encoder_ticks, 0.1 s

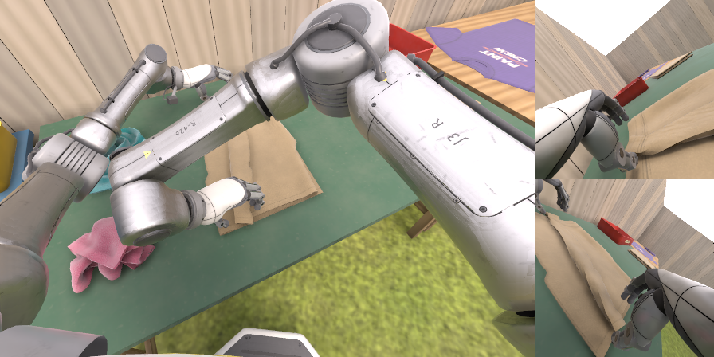R joints 104 -3 -96 92 -103 110 -22, 417 107 53, 17 -16 -97, 70 -67 24, 60, tips 12 13 133, 25 89 135, 7 89 135, -11 89 132. L joints 52 37 -24 59 100 -51 -56, 846 227 55, 31 -42 -85, -51 69 -52, 59, tips 12 -13 134, 25 -88 135, 7 -89 135, -12 -89 132. Torso joints 649. Base. Head 6 52. Camera 131 10 541, 62 6 -79, 10 -100 0
3230,2013,960,3099,874,3305,1795,60,12,13,133,25,89,135,7,89,135,-11,89,132,2639,2464,1778,2714,3182,1463,1416,59,12,-13,134,25,-88,135,7,-89,135,-12,-89,132,649,0,0,2048,2112,2635

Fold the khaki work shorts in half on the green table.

3246,2021,965,3107,891,3291,1796,60,12,13,133,25,89,136,7,89,135,-11,89,132,2638,2471,1778,2726,3182,1460,1426,59,13,-13,133,24,-89,135,7,-89,135,-12,-89,132,648,0,0,2048,2112,2635
